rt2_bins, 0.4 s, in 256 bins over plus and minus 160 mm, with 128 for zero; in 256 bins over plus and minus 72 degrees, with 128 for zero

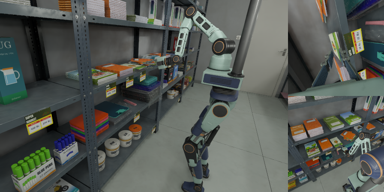R 600 4 993, 96 4 -28, -28 -1 -96, 24. Base. Camera -66 1200 1263, 45 -81 -38, -86 -51 5

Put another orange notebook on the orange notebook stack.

0 144 132 127 128 128 130 211 128 128 128
